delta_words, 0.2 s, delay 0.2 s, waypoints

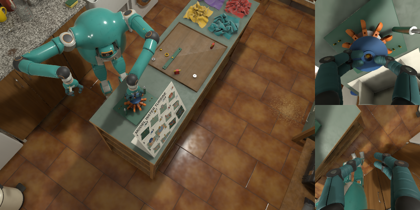R -507 1345 711, 1 100 -1, -96 0 -27, 30, tips 0 -24 146, 12 23 147, -12 23 147. L -124 1409 709, 0 100 0, 94 0 33, 22, tips 0 23 131, 12 -16 131, -12 -16 131. Base. Camera 1520, 2 91 42, 100 -2 0

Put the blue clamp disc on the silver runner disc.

R right 0 tipaway 0 close 1t500500500i500500500m500500500 L down 11 tipaway 0 close 14t500494497i500505498m500506497 B500501500
